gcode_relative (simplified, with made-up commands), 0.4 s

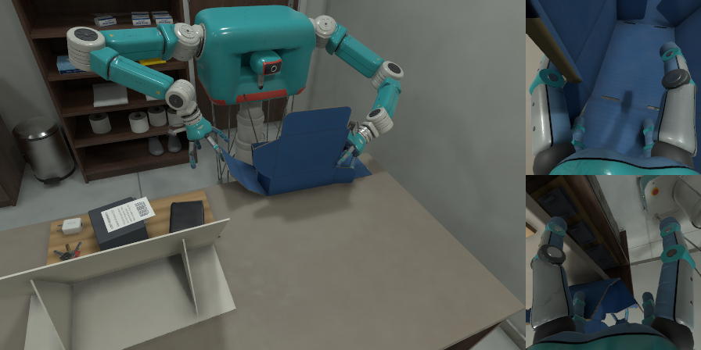R 353 -283 889, 14 33 -93, -38 89 25, 126, tips 0 -73 123, 73 0 124, 0 73 123, -72 0 124. L 518 84 878, 13 -85 -50, -64 -46 61, 126, tips 0 73 123, 73 0 123, 0 -72 124, -73 0 122. Base. Camera 1186 -491 1531, -68 33 -65, 39 92 6

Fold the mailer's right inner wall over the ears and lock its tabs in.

T1 G91 G1 X2.0 Y45.9 Z39.5 A-13.0 B4.8 C-7.8 S126.1
